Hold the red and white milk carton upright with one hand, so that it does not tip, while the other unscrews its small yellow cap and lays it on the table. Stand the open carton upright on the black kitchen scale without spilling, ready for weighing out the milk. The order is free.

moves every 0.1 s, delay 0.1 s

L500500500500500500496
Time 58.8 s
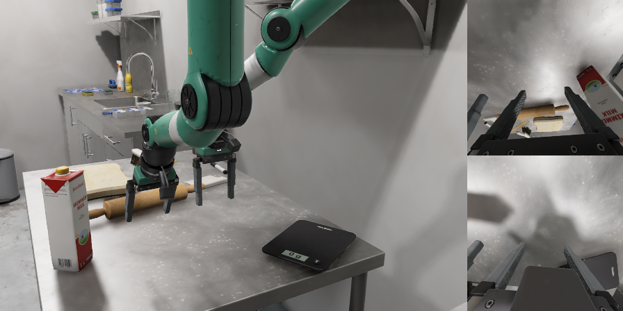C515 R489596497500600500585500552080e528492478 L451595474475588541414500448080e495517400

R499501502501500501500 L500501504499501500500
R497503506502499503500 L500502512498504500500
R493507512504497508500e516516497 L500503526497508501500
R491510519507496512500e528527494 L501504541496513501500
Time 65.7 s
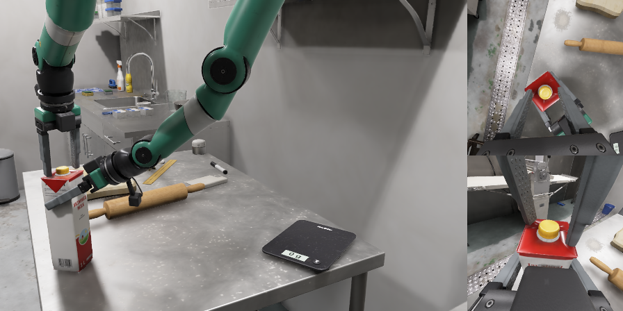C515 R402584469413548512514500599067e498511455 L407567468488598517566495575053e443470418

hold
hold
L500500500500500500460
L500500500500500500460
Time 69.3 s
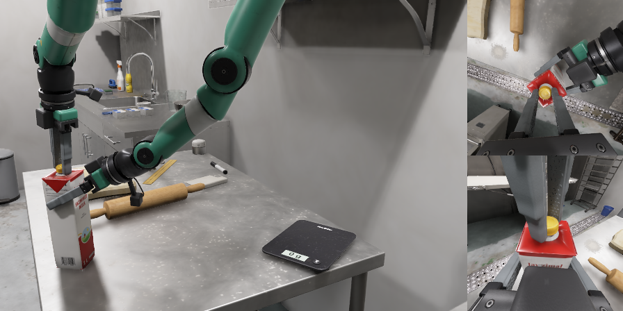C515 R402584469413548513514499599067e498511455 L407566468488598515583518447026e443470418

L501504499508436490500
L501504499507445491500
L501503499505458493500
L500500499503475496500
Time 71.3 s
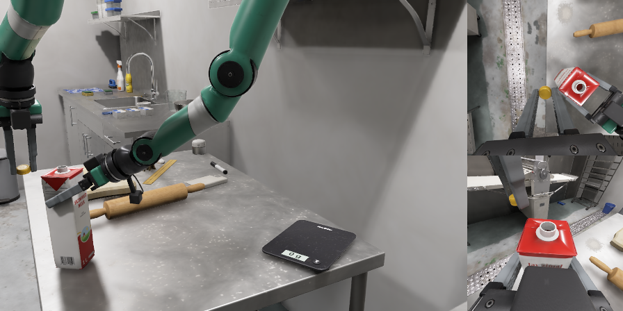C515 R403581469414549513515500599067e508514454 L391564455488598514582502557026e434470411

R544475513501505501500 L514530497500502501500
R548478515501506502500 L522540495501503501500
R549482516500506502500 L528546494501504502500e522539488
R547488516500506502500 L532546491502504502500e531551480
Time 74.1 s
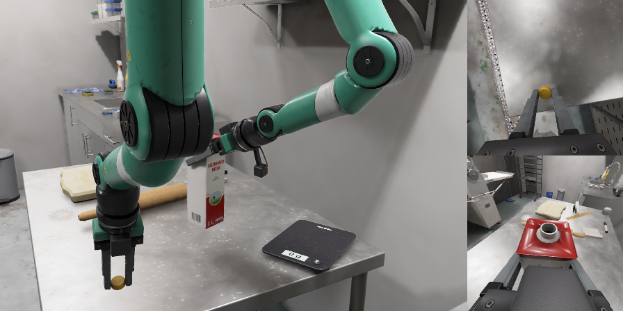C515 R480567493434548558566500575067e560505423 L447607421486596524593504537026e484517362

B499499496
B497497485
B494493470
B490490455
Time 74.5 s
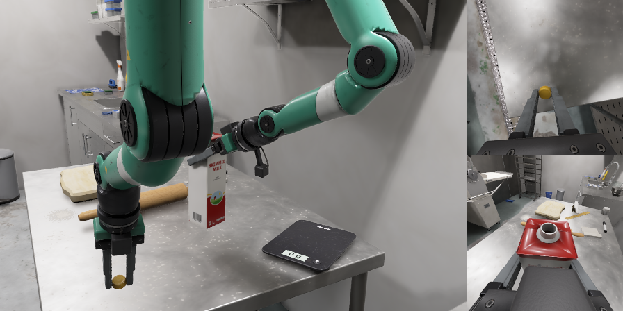C515 R482567493435548559567500574067e561505422 L448607422486596524593504536026e483517363

B487488442
B485486432
B484485426
B483484423
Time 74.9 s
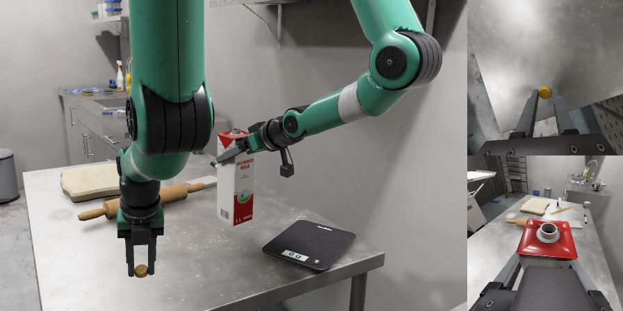C515 R502567498445548568578500563067e569505416 L457607433490596526598504521026e483517369

B482485423
B483485426
B485487434
B488489444
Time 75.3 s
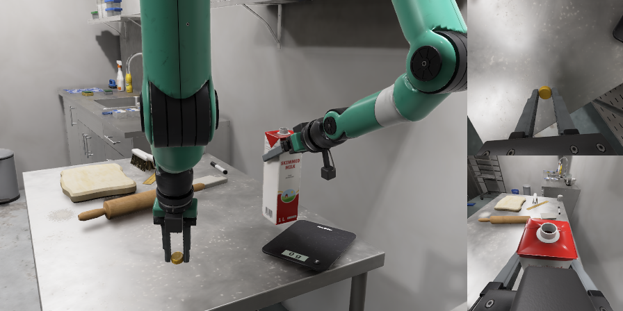C515 R535567498463548579590500543067e581505401 L476607446496596527600504497026e486517378

R500498500 B491491457
B494494471
B498497487
hold
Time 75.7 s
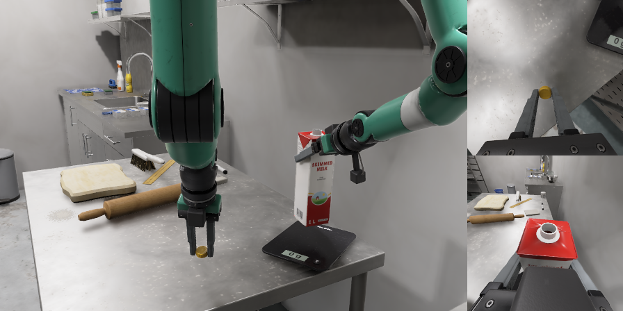C515 R550567496472548583595500532067e584505395 L485607451500596527599504486026e487517381

hold
hold
hold
hold
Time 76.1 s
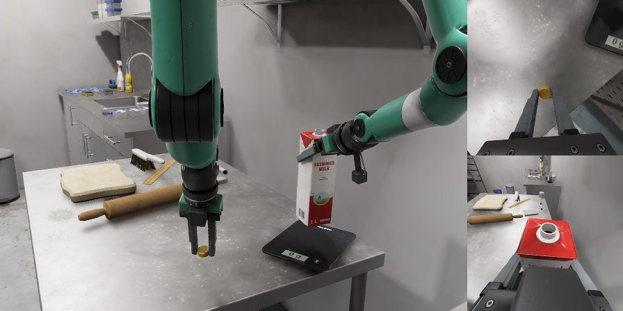C515 R550567496472548583595500532067e584505396 L485607451500596528599504486026e487517381

R500509500 L500511501497500500500
R500521500 L500523502494500500500
R500527500 L500534501491500500500
R501523500 L500537498489500500500
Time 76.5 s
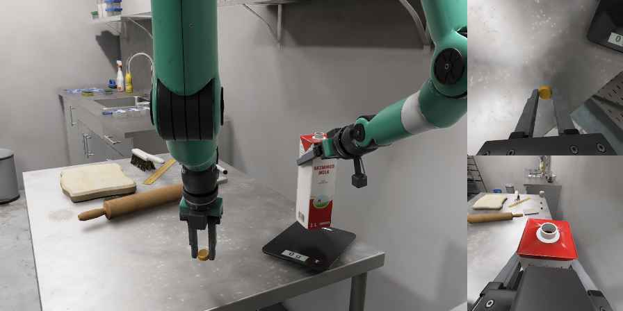C515 R550571496472548583595500532067e583506397 L485611451500597525599504486026e487517385

R501516499 L501531494489500500500
R501511500 L501522492490500500500
R500507500 L501512490492500500500
R500505500 L500507492494500500500
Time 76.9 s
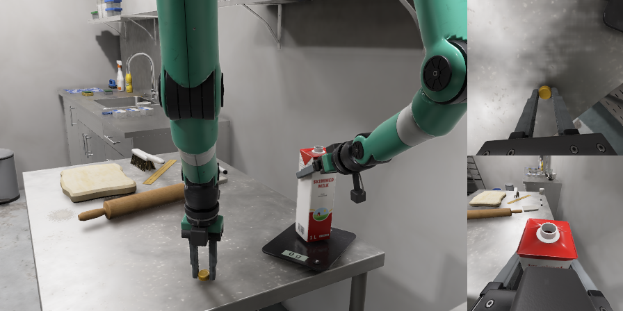C515 R550578496472548583595500532067e582508401 L485622450500599512599502486026e486514404

L500504494496500500500
L500504493497500500500
hold
R500502499500500500514 L500504493498500499523
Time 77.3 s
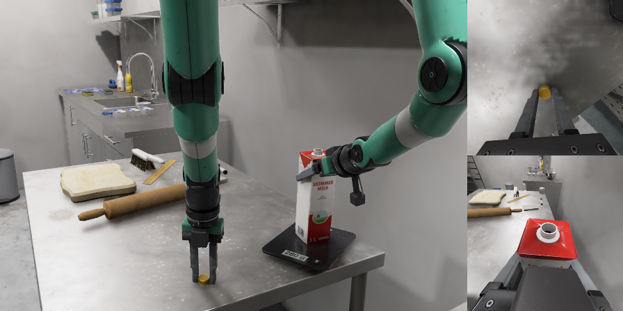C515 R550579496472548583595500532067e581509402 L485623449499600506599502486026e486511412

hold
hold
hold
hold
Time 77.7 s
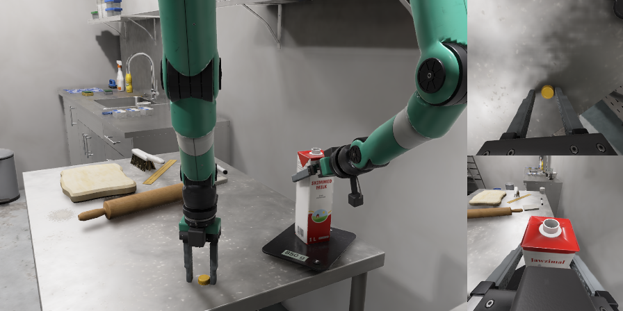C515 R548580496472548583595500532080e581509402 L483623449499600506599501485047e486510414

hold
hold
hold
hold
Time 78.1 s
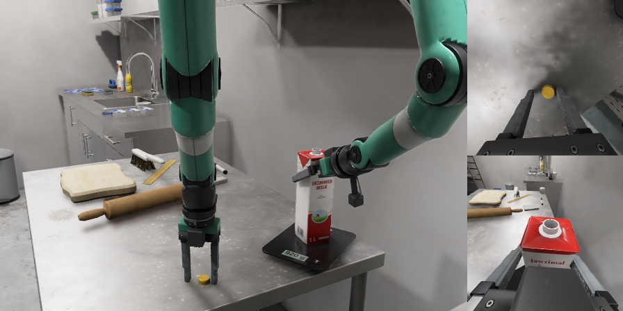C515 R549580496472548583595500532080e581509402 L483623449500600506599501485048e486510414

R504499496 L506503494501500500500
R506498491 L506501495503500500500
R509496481 L506495497506499500500
R511494473 L505487499509499500500
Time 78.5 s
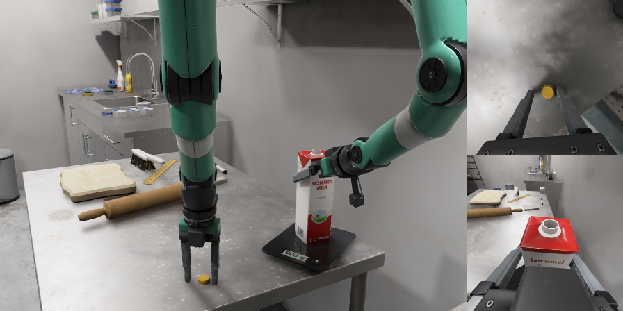C515 R550580495472548583595500532080e582508401 L484623449500600507599501485048e486511410

R511492465 L501475500511500500500
R513491459 L500466498511500500500
R515490456 L500467495509500500500
R515490457 L500475496506500500500
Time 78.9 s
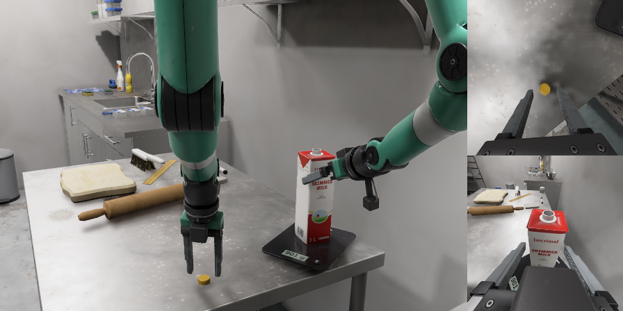C515 R554577484472548583595500532080e585503393 L485616448500598518599503486049e487517390

R512492466 L500486497504500500500
R508494475
R504497487
hold
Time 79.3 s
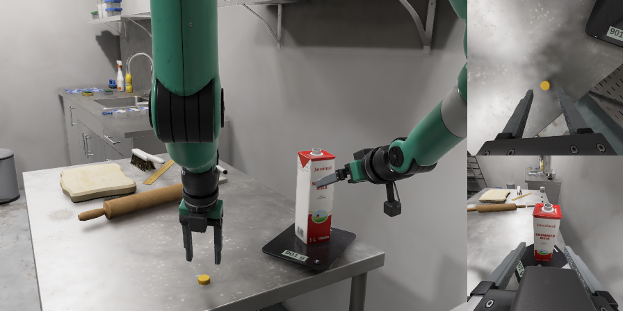C515 R558574470472548583595500532080e588495384 L485609447500597524599504486049e487517380

hold
R500500500
hold
hold
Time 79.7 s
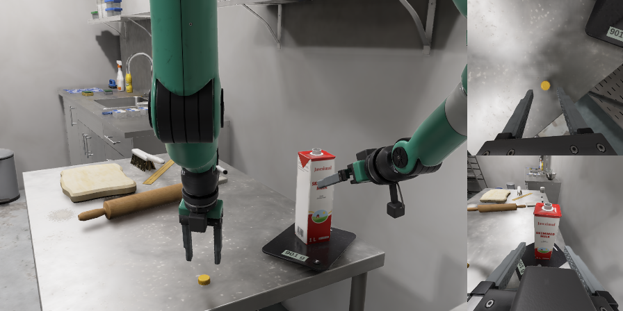C515 R559574469472548583595500532080e588494384 L485609447500597525599504486049e487517380

hold
hold
hold
hold
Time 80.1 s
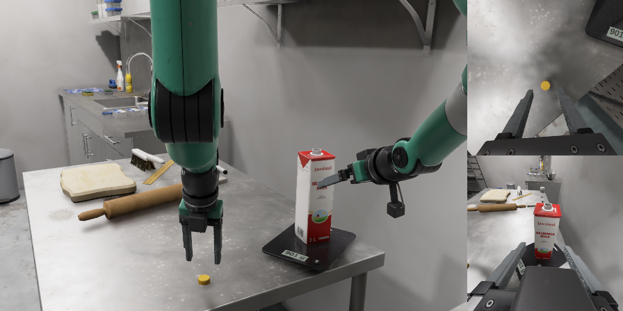C515 R559574469472548583595500532080e588494384 L485609447500597524599504486049e487517380

hold
hold
hold
hold
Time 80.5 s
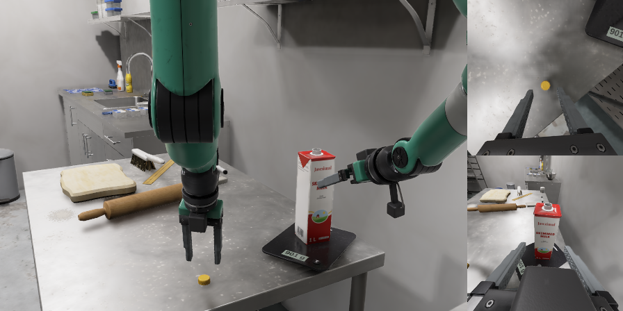C515 R559574469472548583595500532080e588494384 L485609447500597524599504486049e487517380

done
